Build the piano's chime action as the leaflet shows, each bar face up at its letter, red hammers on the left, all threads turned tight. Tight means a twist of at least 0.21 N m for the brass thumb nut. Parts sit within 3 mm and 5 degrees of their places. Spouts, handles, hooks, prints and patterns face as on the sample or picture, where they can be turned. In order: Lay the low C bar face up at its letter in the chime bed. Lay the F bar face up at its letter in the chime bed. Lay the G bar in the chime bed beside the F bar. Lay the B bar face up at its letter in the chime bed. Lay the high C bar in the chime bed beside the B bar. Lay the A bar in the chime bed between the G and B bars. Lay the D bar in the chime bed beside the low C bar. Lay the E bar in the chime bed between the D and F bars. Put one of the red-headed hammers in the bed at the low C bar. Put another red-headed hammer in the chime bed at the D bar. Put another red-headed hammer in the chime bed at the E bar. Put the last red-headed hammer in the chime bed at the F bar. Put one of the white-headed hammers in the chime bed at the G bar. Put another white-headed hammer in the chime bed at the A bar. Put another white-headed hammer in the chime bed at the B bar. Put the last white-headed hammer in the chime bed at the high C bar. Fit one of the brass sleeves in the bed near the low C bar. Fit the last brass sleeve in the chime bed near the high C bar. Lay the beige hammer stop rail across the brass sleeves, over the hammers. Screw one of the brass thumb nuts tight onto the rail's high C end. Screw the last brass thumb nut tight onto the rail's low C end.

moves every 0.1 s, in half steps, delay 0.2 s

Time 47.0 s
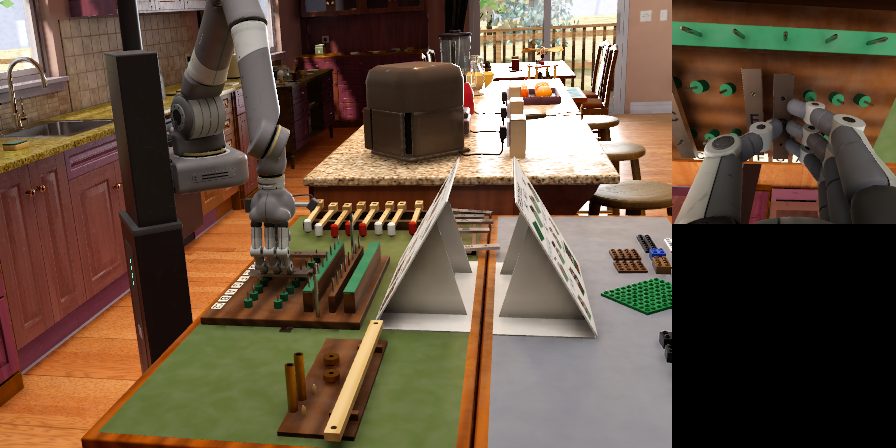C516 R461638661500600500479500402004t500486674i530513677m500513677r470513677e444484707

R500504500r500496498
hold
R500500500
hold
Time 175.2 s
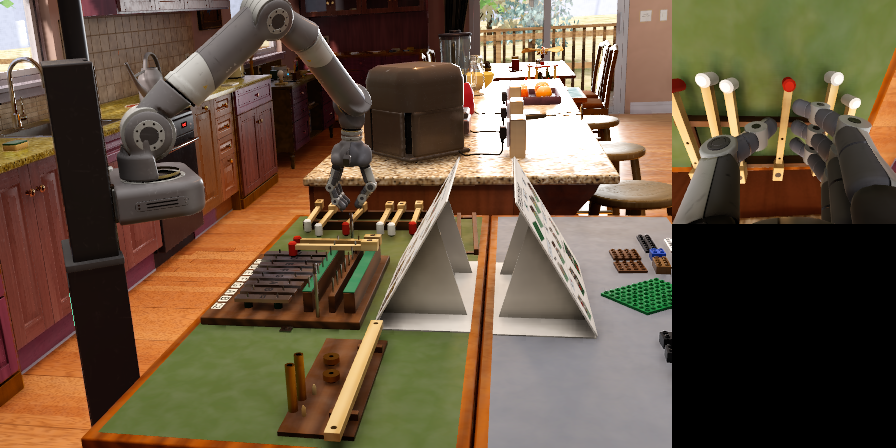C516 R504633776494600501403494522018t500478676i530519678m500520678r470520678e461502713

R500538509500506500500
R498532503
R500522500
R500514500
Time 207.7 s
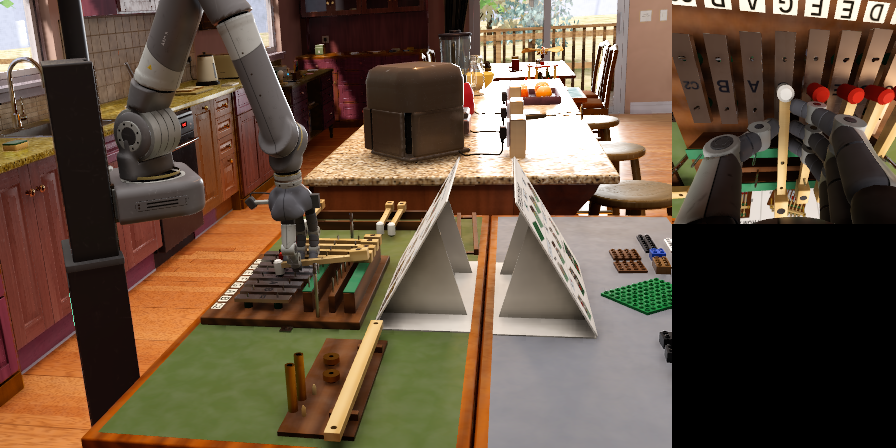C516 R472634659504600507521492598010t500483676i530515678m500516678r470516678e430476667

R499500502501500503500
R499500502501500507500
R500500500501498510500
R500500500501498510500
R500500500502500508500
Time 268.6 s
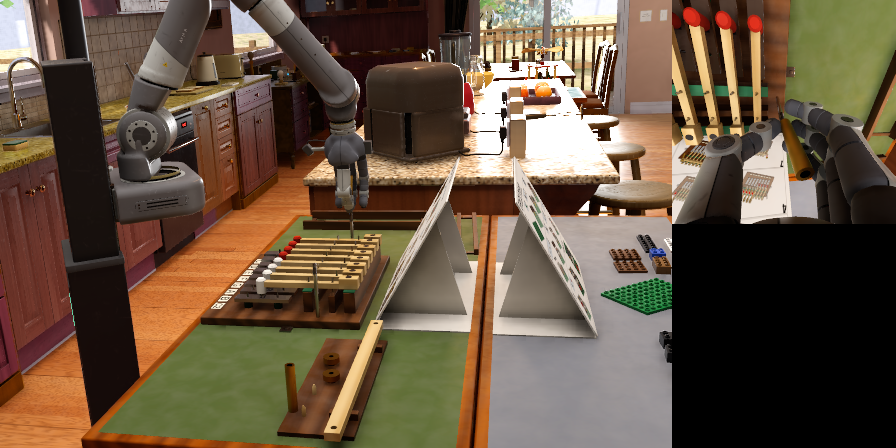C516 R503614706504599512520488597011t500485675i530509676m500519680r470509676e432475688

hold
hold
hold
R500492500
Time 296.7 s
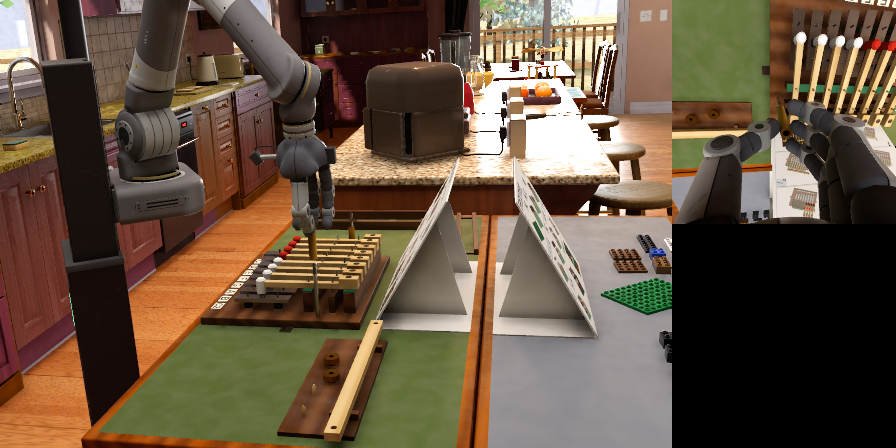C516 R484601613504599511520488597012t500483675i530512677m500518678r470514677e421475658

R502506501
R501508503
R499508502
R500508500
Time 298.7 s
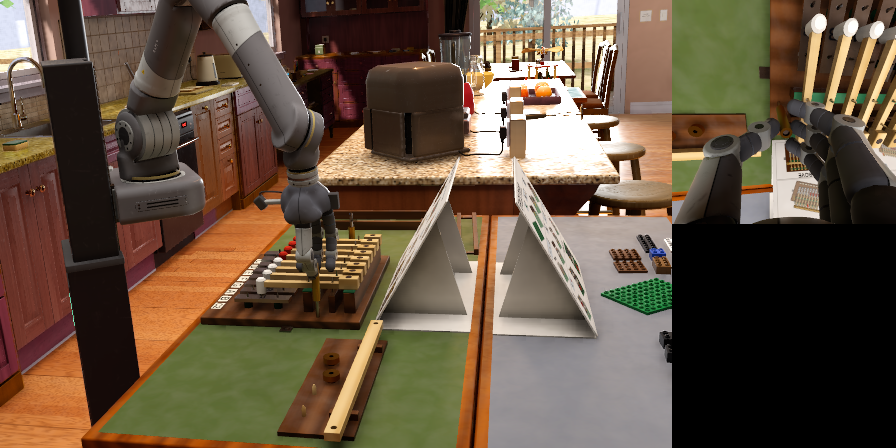C516 R484624613504599512520488597012t500483675i530512677m500518678r470514677e431483649

R500518500
R500508500
R500502500
hold
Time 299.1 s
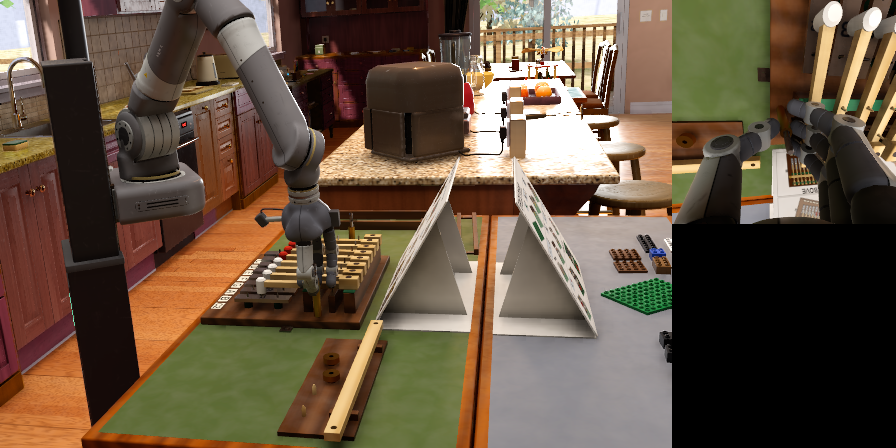C516 R484632613504599512520488597012t500483675i530512677m500518678r470514677e434486646

hold
Rt500501500m500497499
Rt500499500m500500501
Rt500498500i500502500m500502500r500502500
Rt500497500i500503500m500503500r500503500
Rt500496500i500505500m500504499r500505500
Rt500493500i500509500m500507499r500508500
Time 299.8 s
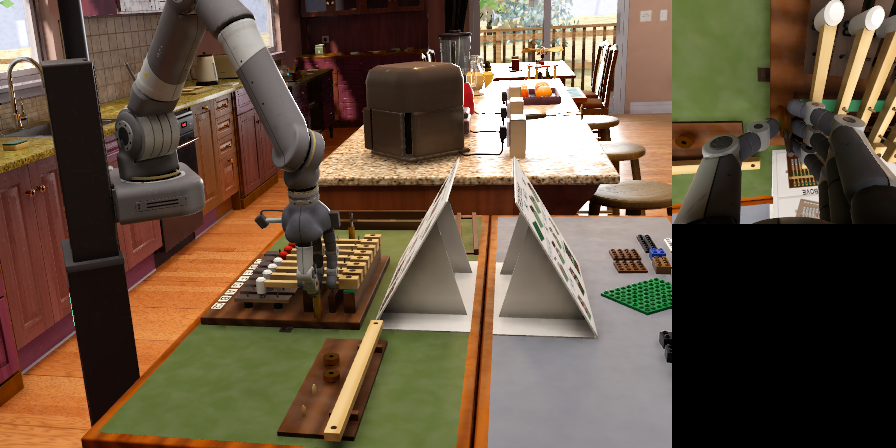C516 R484632613504599511520488597016t500481676i530514677m500520679r470515677e434486645

Ri500509501m500504500r500507501
Rm500502500r500505501
Rr500503500
Rt500499500
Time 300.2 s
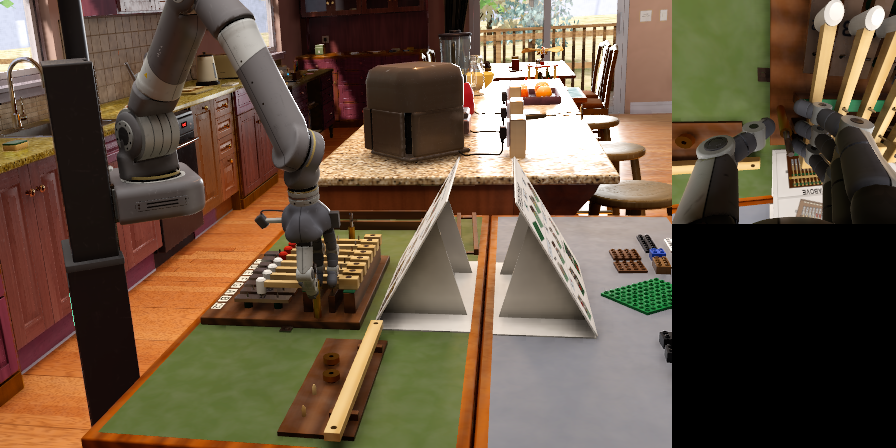C516 R484632613504599511520488597027t500475676i530523678m500525678r470523678e434486645

Rt500499500r500501500
R500498500
R500492500
R500480500
R500460500
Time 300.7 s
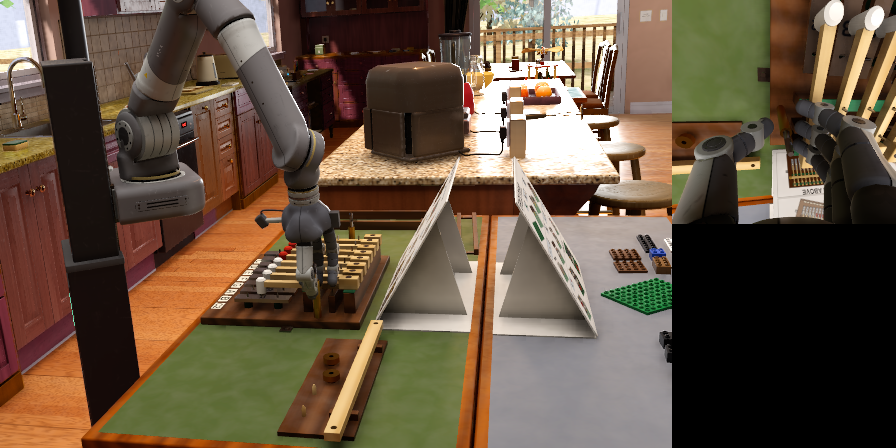C516 R484632613504599511520488597028t500474676i530524678m500525678r470524678e434486645

R499436502
R502420492500506500500
R506416478499514502500
R510430462498522503500
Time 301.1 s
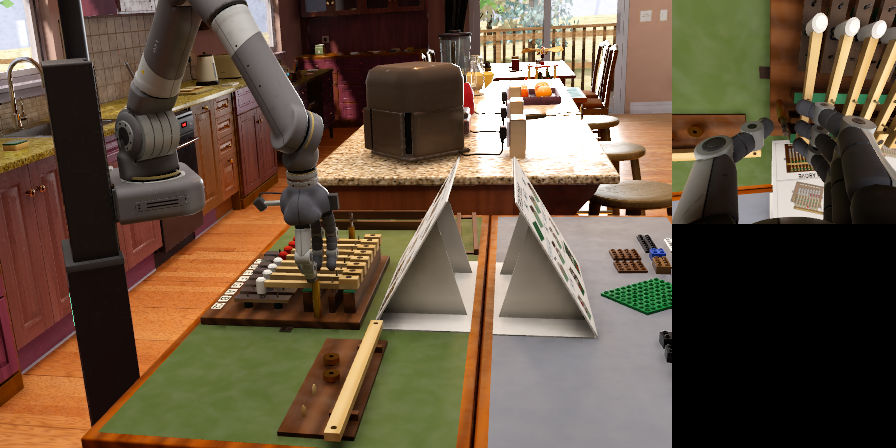C516 R484621613505599511520488597028t500474676i530524678m500525678r470525678e430482649

R512454450498530503500
R515476444500534504500
R515490442498536503500
R515498442496536503500
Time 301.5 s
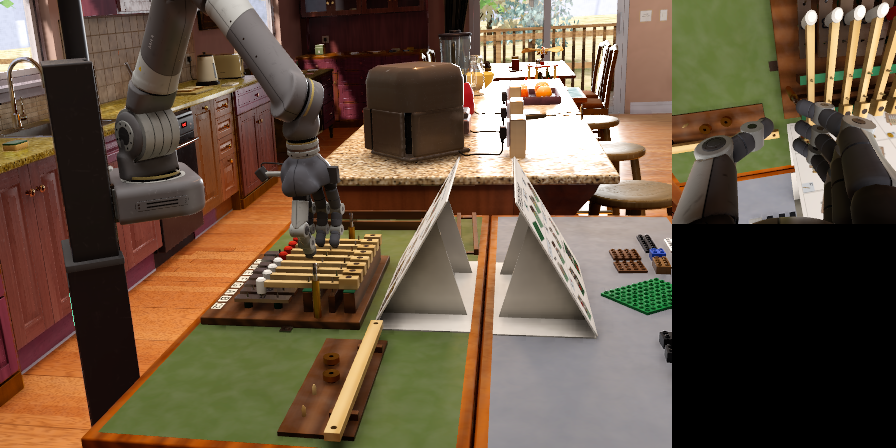C516 R486607602505600509542490590028t500474676i530524678m500525678r470525678e427479652

R514504443496536503500
R515508442496536503500
R516510440496534503500
R515512442497536501500
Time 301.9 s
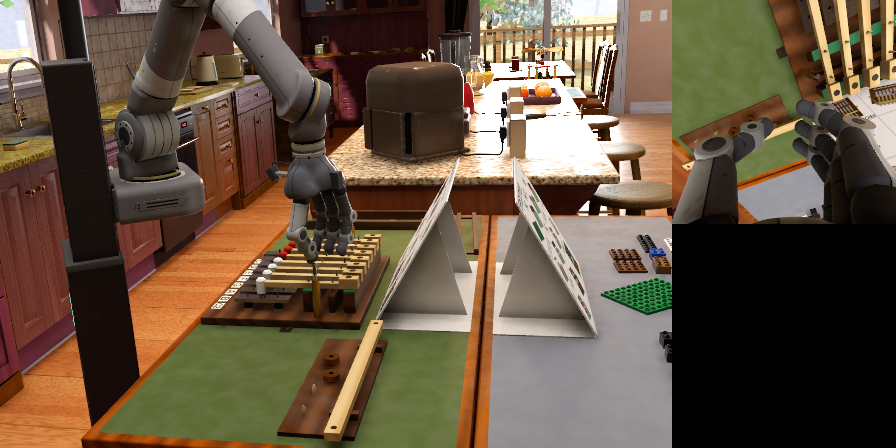C516 R490608589504600505565493575028t500473676i530524678m500525678r470525678e433484648

R514514443497536501500
R515518442496534500500
R516520443496534500500
R515520444496536500500
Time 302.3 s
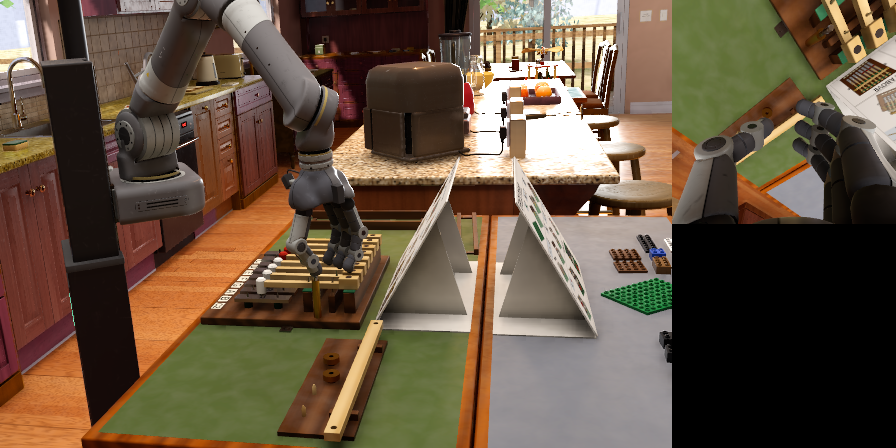C516 R492610578504600503581495558028t500473676i530524678m500525678r470525678e438489644

R514522443496536500500
R515524442496536500500
R513526441496536500500
R515528442497534498500
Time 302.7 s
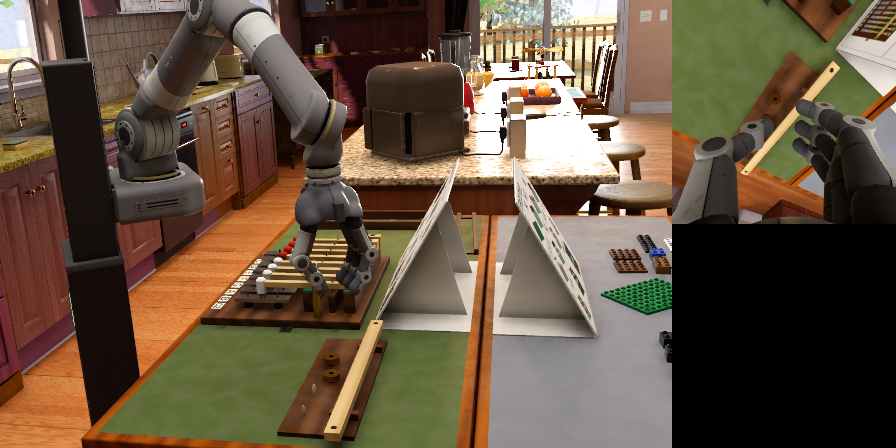C516 R496616563504600499595497530028t500473676i530524678m500525678r470525678e446500637

R515530442497534498500
R515532442497536498500
R514534443497536498500
R513536448495532497500
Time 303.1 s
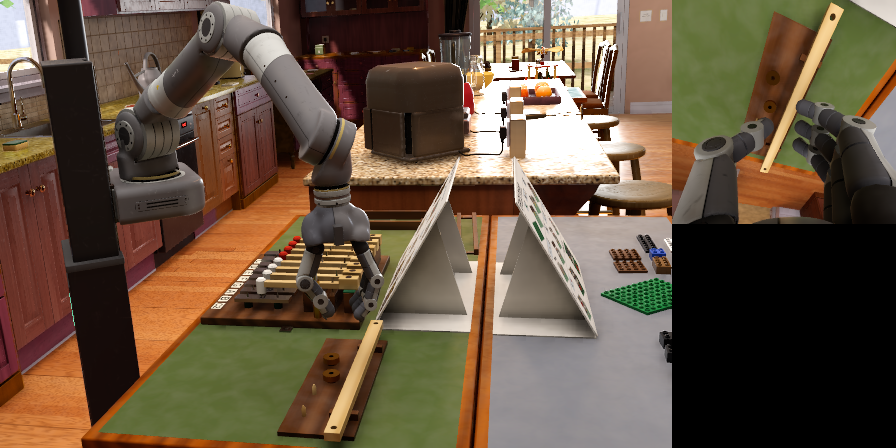C516 R499621552503600497600497507028t500473676i530524678m500525678r470525678e450509632

R510536453495528497500
R510530466497522498500
R505520480498512499500
R502512492498504499500
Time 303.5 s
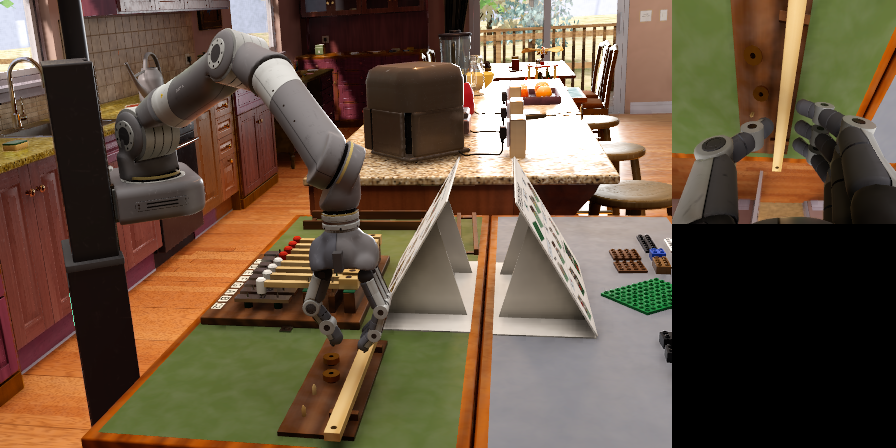C516 R502629541503600494599496483028t500473676i530524678m500525678r470525678e454521625

hold
hold
hold
hold
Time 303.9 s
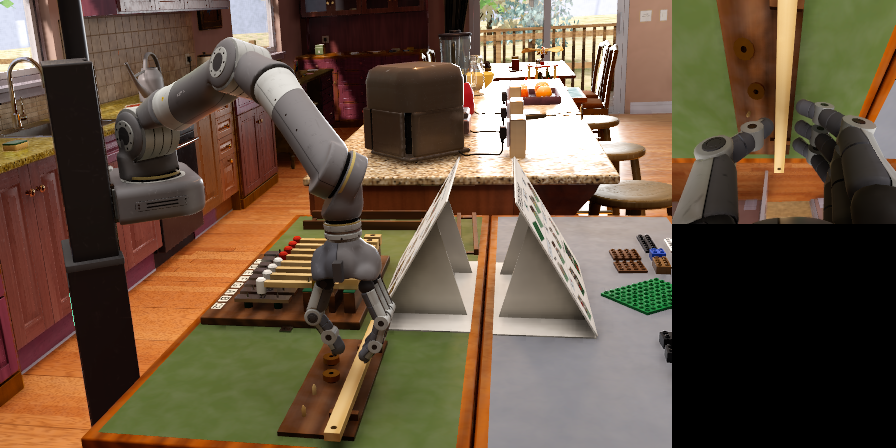C516 R502632539503600493598495480028t500473676i530524678m500525678r470525678e455525624

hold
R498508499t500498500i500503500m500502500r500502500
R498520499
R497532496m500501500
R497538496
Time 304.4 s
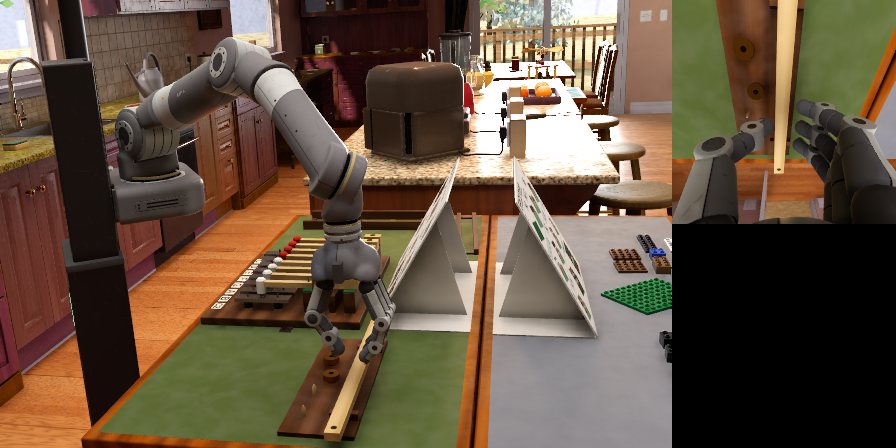C516 R502633539503600493598495480030t500473676i530525678m500526678r470525678e455526624

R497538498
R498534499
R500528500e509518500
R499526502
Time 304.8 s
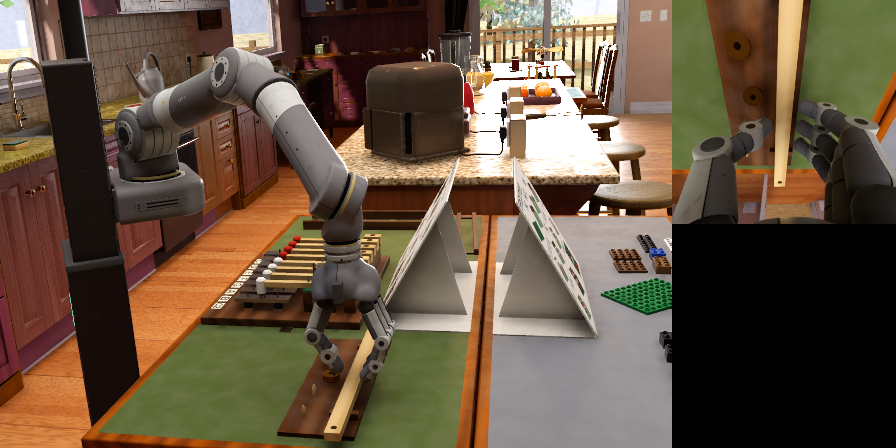C516 R501641538503600493598495480032t500472676i530527678m500526678r470526678e455530622

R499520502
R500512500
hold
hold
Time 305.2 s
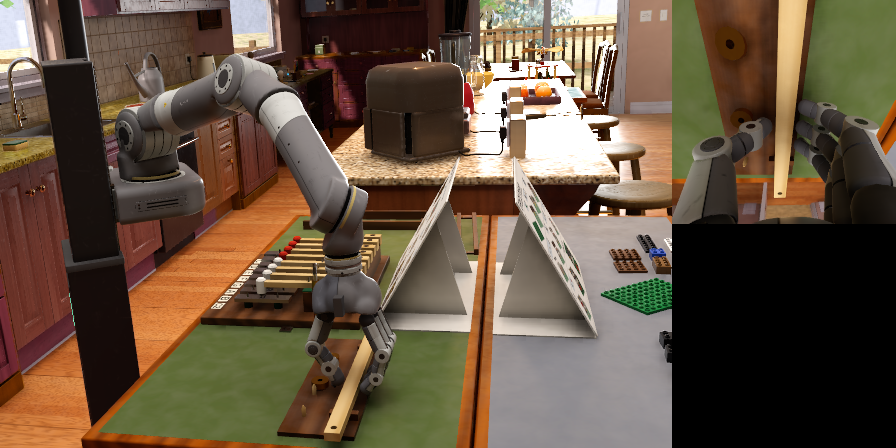C516 R501646538503600493598495480032t500472676i530527678m500526678r470526678e457533621

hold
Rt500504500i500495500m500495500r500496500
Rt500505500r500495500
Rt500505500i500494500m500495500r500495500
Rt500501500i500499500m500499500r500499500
